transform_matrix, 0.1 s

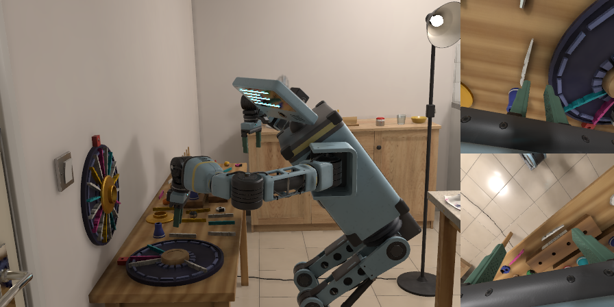R 340 -297 215, -1 0 -100, 48 88 0, 110. L 610 237 71, 17 -3 -98, 8 100 -1, 24. Base. Camera 317 1809 678, 6 -97 -23, -100 -5 -5
right matrix: -0.876 0.482 -0.005 0.340 0.482 0.876 0.000 -0.297 0.004 -0.003 -1.000 0.215; gripper: 0.110
left matrix: -0.981 0.082 0.174 0.610 0.079 0.997 -0.026 0.237 -0.175 -0.011 -0.984 0.071; gripper: 0.024
base: 0.000 0.000 0.000

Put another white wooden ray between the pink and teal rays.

right matrix: -0.876 0.482 -0.006 0.340 0.482 0.876 0.000 -0.297 0.005 -0.003 -1.000 0.214
left matrix: -0.977 0.125 0.173 0.602 0.122 0.992 -0.033 0.212 -0.175 -0.011 -0.984 0.060
